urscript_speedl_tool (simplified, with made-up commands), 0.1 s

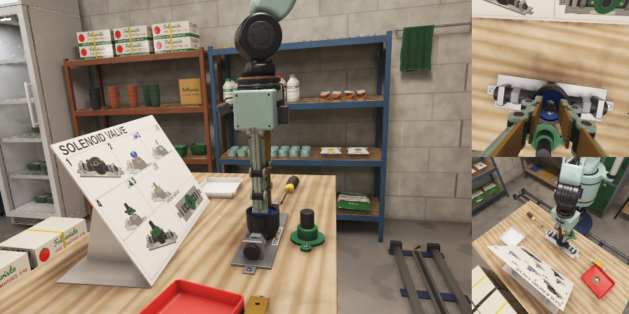R 42 270 716, -1 100 0, 27 0 96, 31. Camera 362, -1 23 97, 100 6 0

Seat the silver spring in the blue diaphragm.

speedl(in_tool([0.000, 0.000, 0.000, 0.00, 0.00, 0.00]), a=5)
rq_move(204)
